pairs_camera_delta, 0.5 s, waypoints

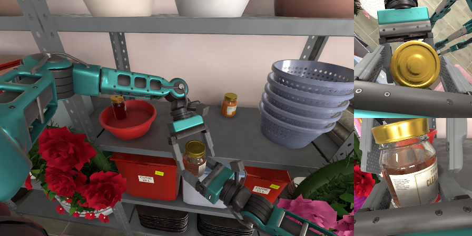R 43 142 501, -71 -39 59, 70 -40 59, 72. L 55 119 468, 29 96 -1, -88 26 -39, 94. Camera 1355, 0 -83 -56

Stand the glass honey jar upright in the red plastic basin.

R: position x=+0 y=-1 z=-1 rotation rx=+0.1 ry=+0.0 rz=+0.0 grip=-10 | L: position x=+0 y=+2 z=+0 rotation rx=-0.8 ry=-1.1 rz=-1.1 grip=-40
